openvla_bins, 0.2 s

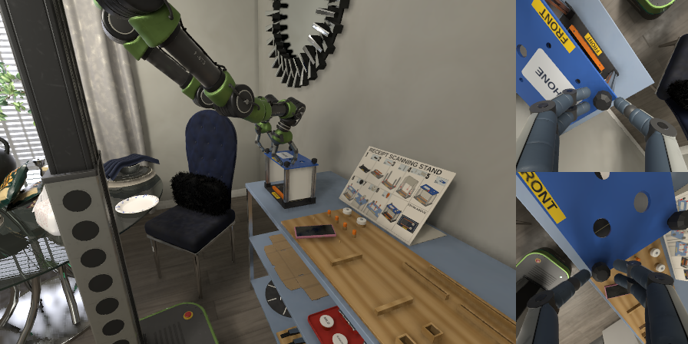R 130 -48 1137, 22 92 31, 97 -17 -19, 33, tips 0 -25 145, 12 24 147, -12 24 147. L 50 -127 1359, 20 94 26, -89 6 46, 33, tips 0 26 145, 12 -24 147, -12 -24 147. Base. Camera 582, -2 -94 -34

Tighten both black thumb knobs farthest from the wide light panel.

128 128 127 127 46 98 66 128 128 129 128 128 128 128 128 128 128 128 127 126 48 97 66 128 128 128 128 128 128 128 128 128 128 128 128
